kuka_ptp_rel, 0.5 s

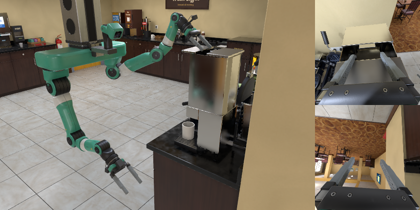R joints 0 12 94 0 -49 0, 535 -199 65, 84 0 -54, 0 100 0, 80. L joints 29 105 53 -156 107 -11, 545 396 627, 80 0 -60, 0 -100 0, 80. Torso joints 627. Base. Camera 1215 -822 862, -59 71 -39, 77 64 -1

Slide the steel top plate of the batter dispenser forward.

L: PTP_REL {A1 0.20, A2 0.24, A3 0.13, A4 0.27, A5 0.93, A6 0.32}
